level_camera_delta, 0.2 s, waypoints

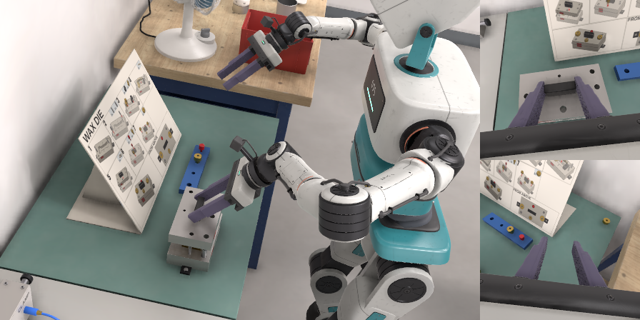R 80 975 1553, -73 65 -24, -31 0 95, 48. L 31 1030 1071, -66 75 11, 17 0 99, 56. Base. Camera 1150, 8 63 77, 99 -13 0

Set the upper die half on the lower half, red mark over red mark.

R501500500 L501500501500500501490 B500500500
